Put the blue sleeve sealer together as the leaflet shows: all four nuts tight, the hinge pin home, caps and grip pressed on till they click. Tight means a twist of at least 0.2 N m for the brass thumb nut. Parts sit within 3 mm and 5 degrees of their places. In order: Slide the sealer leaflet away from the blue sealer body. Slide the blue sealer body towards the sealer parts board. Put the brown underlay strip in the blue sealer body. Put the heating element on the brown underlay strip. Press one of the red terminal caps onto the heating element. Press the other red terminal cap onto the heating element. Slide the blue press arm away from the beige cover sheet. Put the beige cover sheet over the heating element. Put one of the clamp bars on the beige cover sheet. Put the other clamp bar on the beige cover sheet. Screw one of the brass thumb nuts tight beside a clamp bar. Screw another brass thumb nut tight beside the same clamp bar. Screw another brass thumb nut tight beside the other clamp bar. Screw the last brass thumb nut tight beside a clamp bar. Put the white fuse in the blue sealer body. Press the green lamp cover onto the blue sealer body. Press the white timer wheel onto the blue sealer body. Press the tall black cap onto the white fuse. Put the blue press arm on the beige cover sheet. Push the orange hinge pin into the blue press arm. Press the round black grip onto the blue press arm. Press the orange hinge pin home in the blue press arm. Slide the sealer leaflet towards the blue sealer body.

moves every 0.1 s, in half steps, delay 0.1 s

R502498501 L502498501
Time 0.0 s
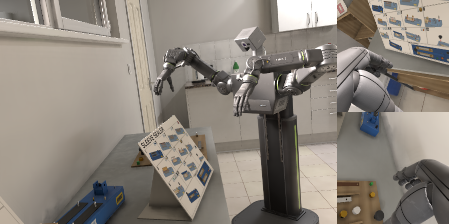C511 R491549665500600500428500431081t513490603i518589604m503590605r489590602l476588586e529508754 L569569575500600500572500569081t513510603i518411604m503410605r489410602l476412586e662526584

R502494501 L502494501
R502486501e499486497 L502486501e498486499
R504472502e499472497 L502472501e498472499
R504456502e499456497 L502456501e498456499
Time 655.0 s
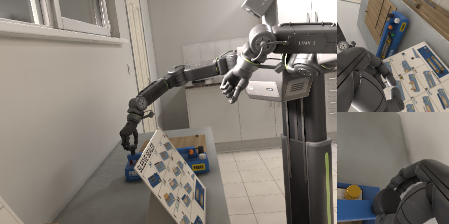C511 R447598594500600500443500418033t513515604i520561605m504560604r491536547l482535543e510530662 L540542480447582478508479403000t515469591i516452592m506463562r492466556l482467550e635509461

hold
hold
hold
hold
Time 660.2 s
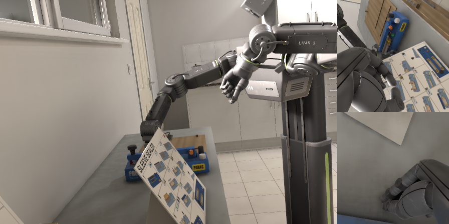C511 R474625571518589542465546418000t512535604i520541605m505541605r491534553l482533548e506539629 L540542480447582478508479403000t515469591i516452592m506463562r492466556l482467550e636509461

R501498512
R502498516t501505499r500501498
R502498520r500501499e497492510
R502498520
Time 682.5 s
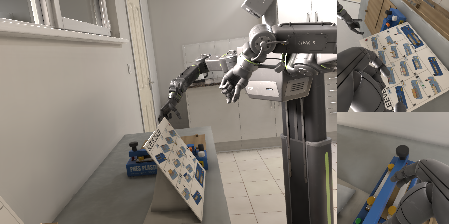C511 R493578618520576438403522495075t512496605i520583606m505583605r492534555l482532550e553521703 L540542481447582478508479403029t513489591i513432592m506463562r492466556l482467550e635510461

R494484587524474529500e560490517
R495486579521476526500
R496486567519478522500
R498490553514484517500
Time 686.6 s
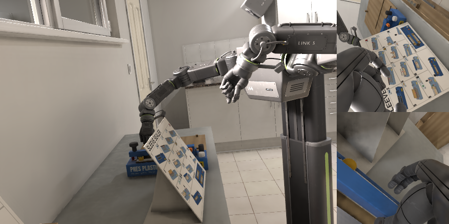C511 R468604604500600500492500400046t513510604i519569605m505569606r492534556l482532550e518533675 L540542481447582478508479403029t513489591i513432592m506463562r492466556l482467550e636510461

R500522500
hold
hold
hold
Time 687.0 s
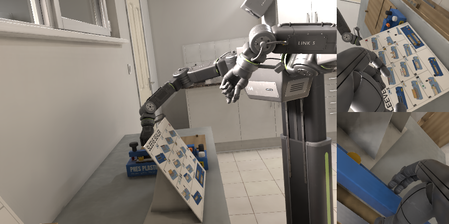C511 R468608604500600500491500400046t513510604i519569605m505569606r492534556l482532550e517535674 L540542481447582478508479403029t513489591i513432592m506463562r492466556l482467550e636510461

R503498506
R503498510
R503498512
R503498512
R503498512
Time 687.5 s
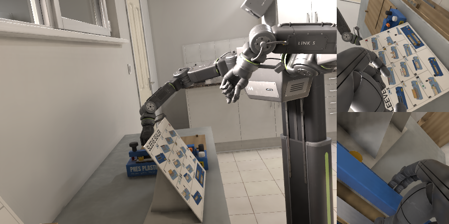C511 R468608606500600500491500400046t513510604i519569605m505569606r492534556l482532550e518535674 L541542481447582478508479403029t513489591i513432592m506463562r492466556l482467550e636510461

R503498510
R503498508
R503498506
R503500506
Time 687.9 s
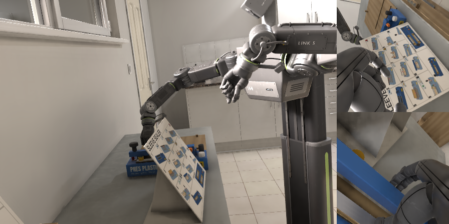C511 R468608607500600500491500400046t513510604i519569605m505569606r492534556l482532550e518534676 L541542481447582478508479403029t513489591i513432592m506463562r492466556l482467550e636510461

R503500506
Ri501499500
hold
Rm500498499
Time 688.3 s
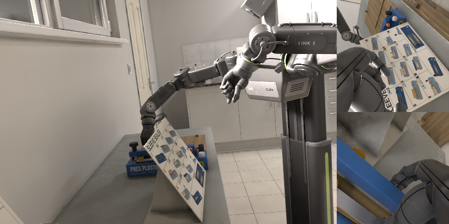C511 R468608608500600500491500400047t513510604i520570605m505570606r492534556l482532550e519534676 L541542481447582478508479403029t513489591i513432592m506463562r492466556l482467550e636510461

hold
Ri500498500
R502498502
hold
R502498504m500498500
Ri499498500
R503498506m501497500
hold
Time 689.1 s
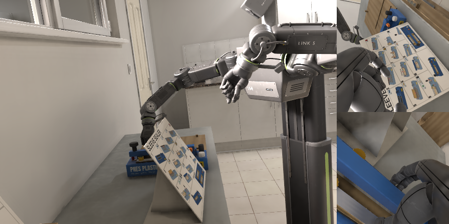C511 R468608608500600500491500400046t513510604i520569605m505569605r492534556l482532550e519534676 L540542481447582478508479403029t513489591i513432592m506463562r492466556l482467550e636510461

hold
Ri500498500m500498500
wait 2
R502500498i500498501
R502500496m499498500
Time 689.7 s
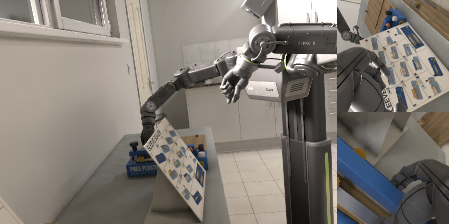C511 R468608608500600500491500400046t513510604i520569605m506568605r492534556l482532550e519534676 L541542481447582478508479403029t513489591i513432592m506463562r492466556l482467550e636510461

R501500490
R501498488
R500498484i500500499m500501500
R500498486i500502499
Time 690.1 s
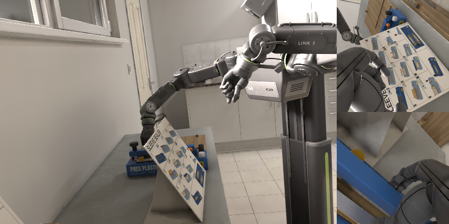C511 R468608607500600501491501400044t513510604i520567606m505567605r492534556l482532550e518535675 L541542481447582478508479403029t513489591i513432592m506463562r492466556l482467550e636510461

R501498488
R501498492m500501500
R501498494
hold
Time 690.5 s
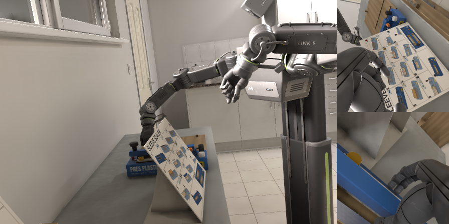C511 R468608605500600501491501400046t513510604i520569605m505568605r492534556l482532550e518535674 L540542481447582478508479403029t513489591i513432592m506463562r492466556l482467550e636510461

hold
hold
R502490502
R502482504
R503470506
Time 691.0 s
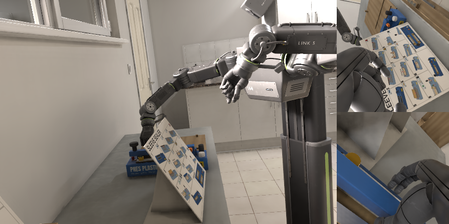C511 R468608604500600501491500400046t513510604i520569605m505568605r492534556l482532550e517535674 L540542481447582478508479403029t513489591i513432592m506463562r492466556l482467550e636510461

R503464508t500497500i500502500m500503500
R501454508t500492500i500508500m500508500
R503446508t500486500i500513500m500513500
R505428511500502500500t500488500i500512500m500512500e510470519
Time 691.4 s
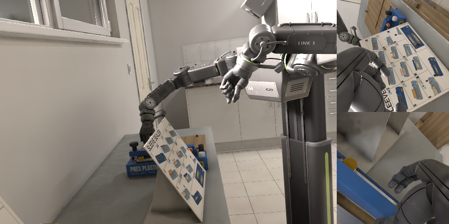C511 R468602605499600501491500400051t513508604i520571605m505571605r492534556l482532550e518533676 L541542481447582478508479403029t513489591i513432592m506463562r492466556l482467550e636510461

R513416523500508500500t500492500e522462534
R525414541498518500500
R537426562498528498500
R547442575500536498500
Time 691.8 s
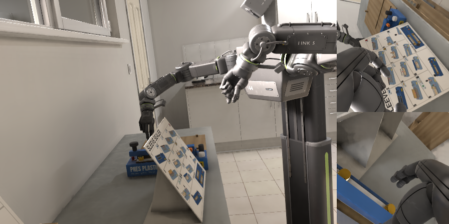C511 R469589609499600500487500401075t512496604i520583605m505583605r492534556l482532550e522527682 L540542481447582478508479403029t513489591i513432592m506463562r492466556l482467550e636510461

R550454583500540498500 L502498502
R550462583500542500500
R550466583500540500500
R545470575500536498500
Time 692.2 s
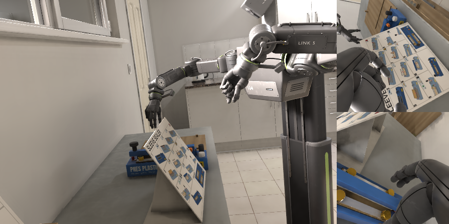C511 R477580622499600500465500406075t512495605i520583605m505583605r492534556l482532550e537523695 L541542481447582478508479403029t513489591i513432592m506463562r492466556l482467550e636510461

R540472566500532498500
R532478551500526498500
R524484537500518500500
R515492522500510500500
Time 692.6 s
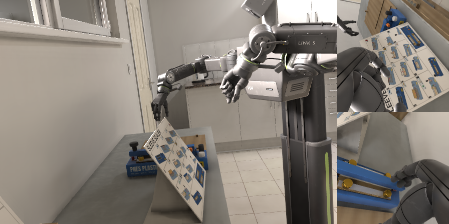C511 R484575634499600500447500415075t512495605i520583605m505583605r492534556l482532550e551522703 L541542481447582478508479403029t513489591i513432592m506463562r492466556l482467550e636510461

hold
hold
hold
hold
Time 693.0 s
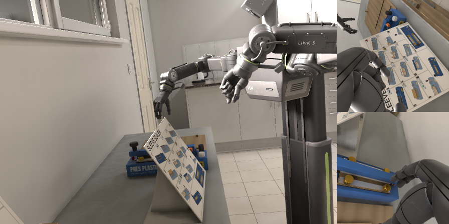C511 R486574637499600500443499418075t512495605i520583605m505583605r492534556l482532550e554521704 L540542481447582478508479403029t513489591i513432592m506463562r492466556l482467550e635510461

R502498500
hold
hold
hold
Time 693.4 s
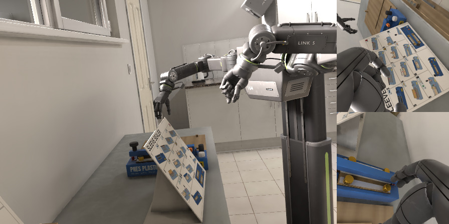C511 R486574637499600500443500418075t512495605i520583605m505583605r492534556l482532550e554521704 L540542481447582478508479403029t513489591i513432592m506463562r492466556l482467550e635510461

hold
hold
hold
hold
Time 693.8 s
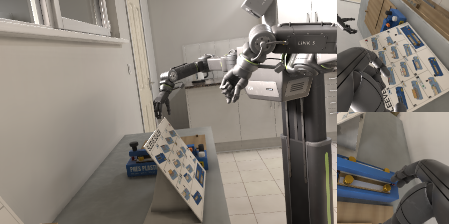C511 R486574637499600500443500418075t512495605i520583605m505583605r492534556l482532550e554521704 L540542481447582478508479403029t513489591i513432592m506463562r492466556l482467550e635510461

done
